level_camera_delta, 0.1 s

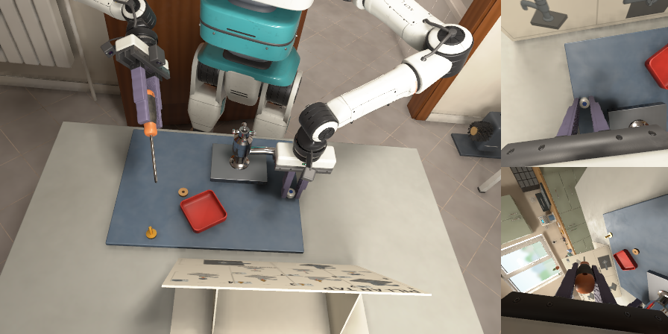R -141 580 540, 21 35 -91, 46 79 41, 32. L 198 764 505, 0 100 1, -100 0 -1, 23. Base. Camera 811, 10 79 60, 99 -12 0

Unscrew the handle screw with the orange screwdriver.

R506489489525519484468 L500515500499500501477 B500500500
